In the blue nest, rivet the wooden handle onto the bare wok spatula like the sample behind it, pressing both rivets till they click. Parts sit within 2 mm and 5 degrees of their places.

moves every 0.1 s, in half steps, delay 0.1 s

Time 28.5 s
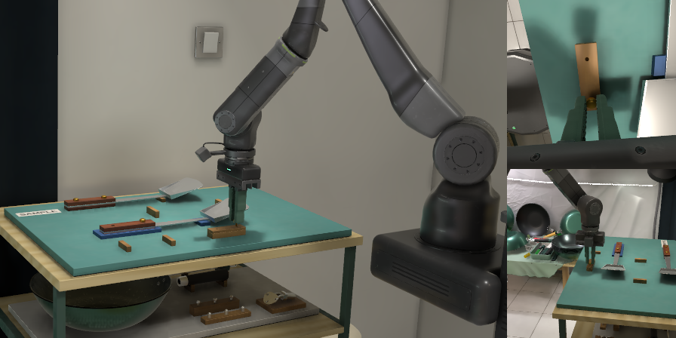C514 R492638695500600499448501585011e532503665

R433466489
R409482484
R400494481
R398498482
R398498482
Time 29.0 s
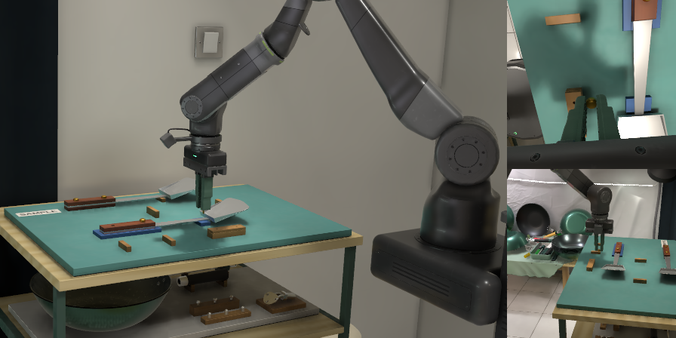C514 R471632691501600500447501585011e528505661

R398498482
R398500482
R398500482
R398498482
R406498484
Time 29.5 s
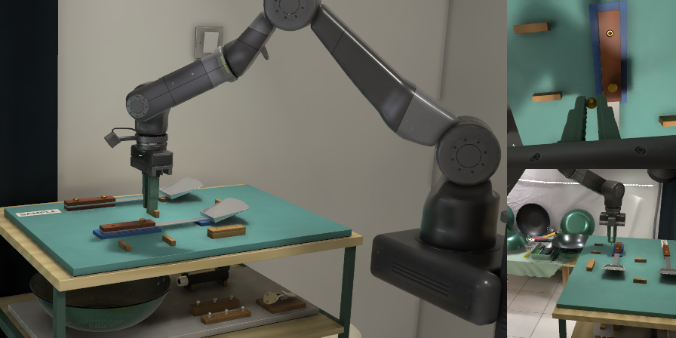C514 R443632687501600499447501585011e515519658

R417500486
R442510488
R468518493500500500500
R489512497
hold
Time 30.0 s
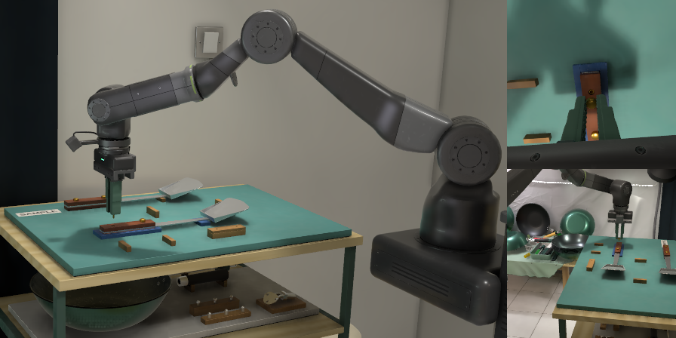C514 R426635684501600499447501585011e505535656

hold
hold
R502506499
R502514499
R502516499
R504512500
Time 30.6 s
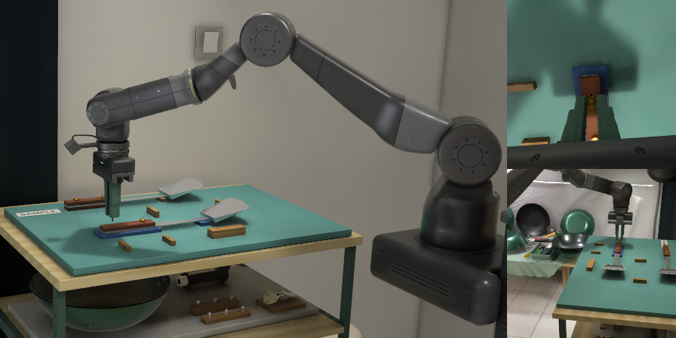C514 R426637684501600499447501585011e504537656

R504510500
R503510501500500500500
R502508499
R502504499
hold
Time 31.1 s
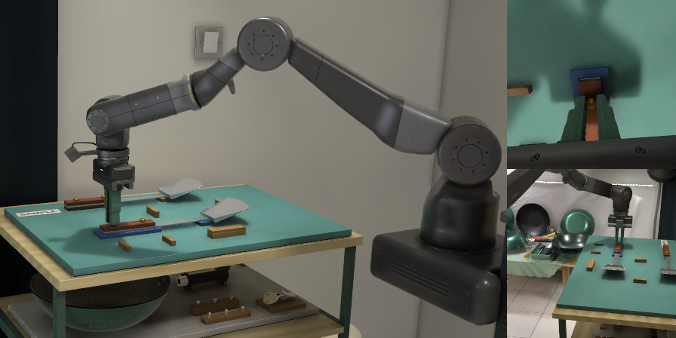C514 R426640684501600499447501585011e503539656

R502500499
hold
hold
R503500501500500500511
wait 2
R502498499
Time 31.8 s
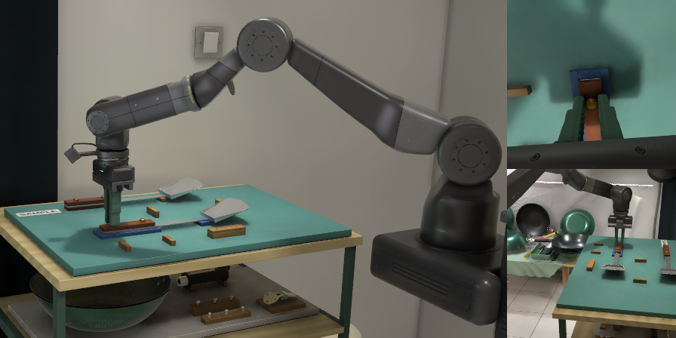C514 R426641684502600500447501585022e503539656

R503490498
R503482498
R503480501
hold
hold
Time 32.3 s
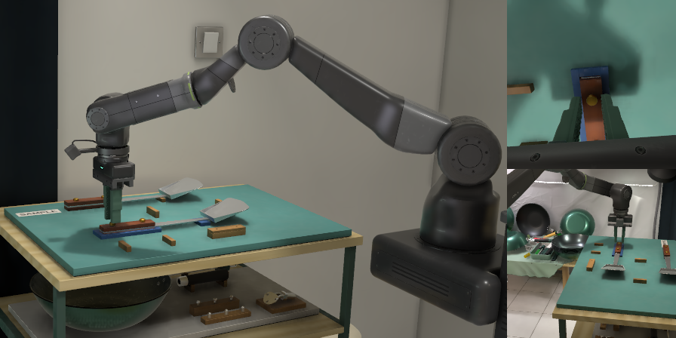C514 R426639684501600500447501585022e503538656

hold
R502498499500500500478
hold
hold
hold
hold
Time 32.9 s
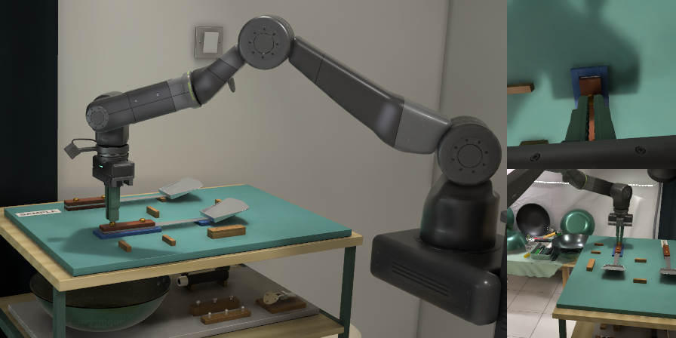C514 R426638684502600499447501585000e503538656

hold
R503500498
R503508498
R503510498
hold
hold
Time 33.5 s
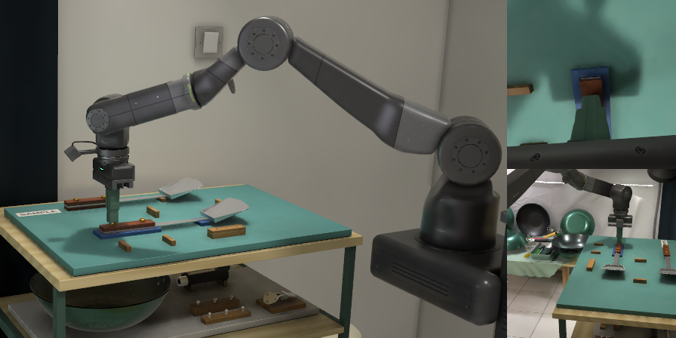C514 R426640684502600500447501585000e503538656

R503510498
R503518498
R503526498
R503534498499500498500
hold
hold
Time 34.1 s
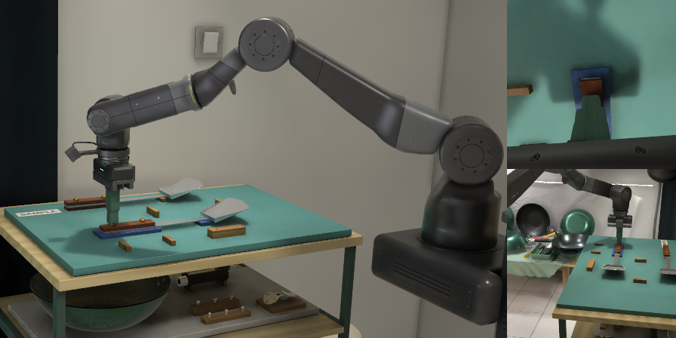C514 R426640684501600500447501585000e503539656

R504518500
R504504500
R504502500
hold
hold
R512488504
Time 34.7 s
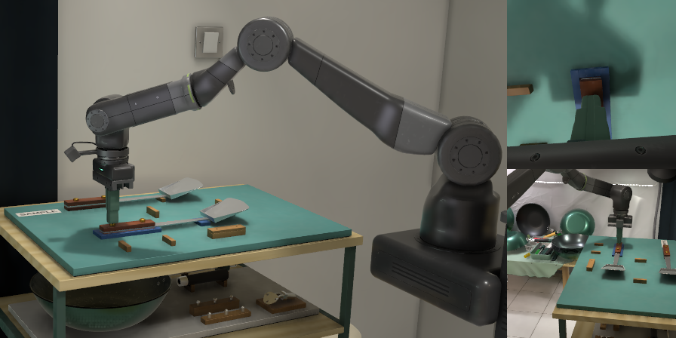C514 R426640684502600499447501585000e503539656

R525476515
R548478530
R566492537
R563504535
R546512526
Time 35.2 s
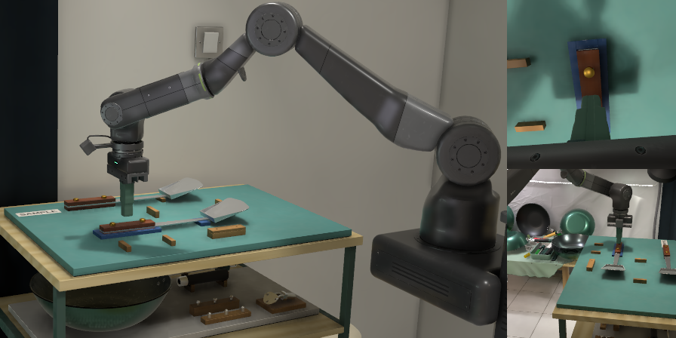C514 R435637689502600499447502585000e508530659

R524520513
R511524503
R503524501
R503532501
R503534501
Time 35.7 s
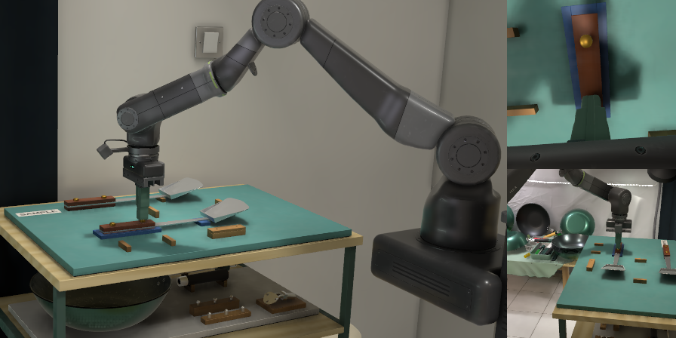C514 R441640693501600499447501585000e509528662

R503530501
R503518501
R503504501
R503502501
hold
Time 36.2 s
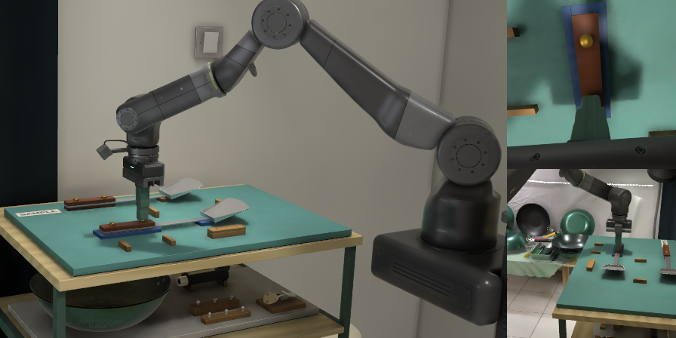C514 R441640693502600499447502585000e509528662

hold
R503482501500500500540
R502460499500500500540
R498432497501500502540
R494416494501500502540
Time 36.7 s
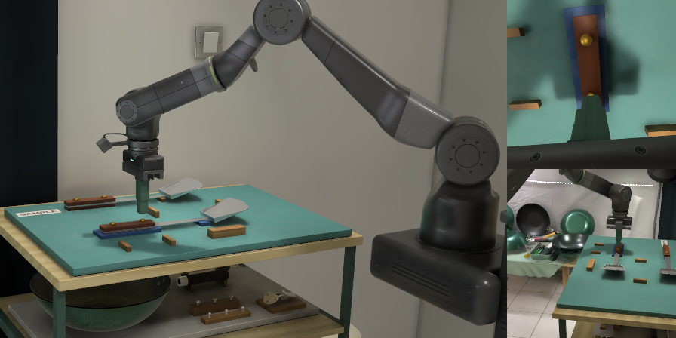C514 R441635693502600499447502585000e510526662

R491414493501500502540
R489426493501500502540
R491442493501500502540
R494460494500500500540
R498478497500500500527
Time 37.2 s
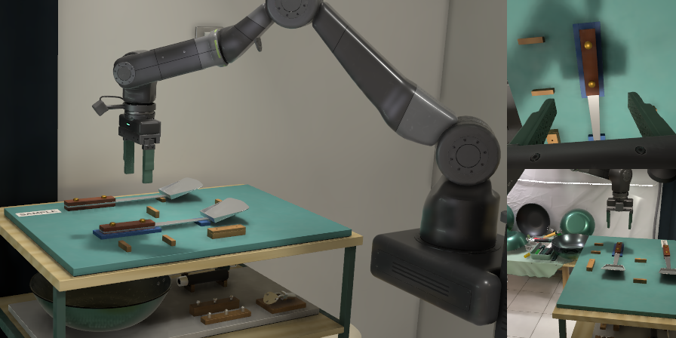C514 R438616691500600500447500585094e516518659

hold
hold
hold
hold
hold
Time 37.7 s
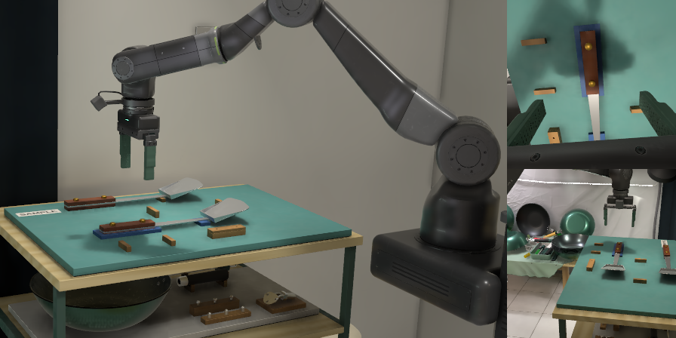C514 R437614691500600500447500585110e516518659

hold
hold
hold
hold
